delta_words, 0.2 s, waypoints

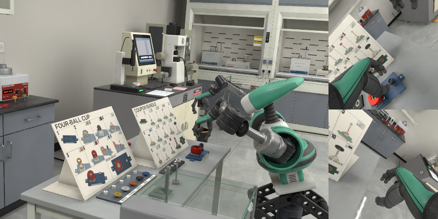R 244 439 2095, -1 100 -1, -88 0 48, 50, tips 15 14 125, 24 80 126, 6 80 126, -10 40 66, -21 39 60. L 240 520 1862, -1 100 0, 83 1 -55, 34, tips 15 -22 124, 23 -71 126, 6 -71 125, -10 -41 66, -22 -40 59. Base. Camera 612, 1 20 98, 100 -7 0

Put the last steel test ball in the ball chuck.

R right 0 open 1t500500500i500499500m500500500r500500500l500500500 L up 7 tipaway 0 open 1t500500500i500500500m500500500r500500500l501500499 B500500500
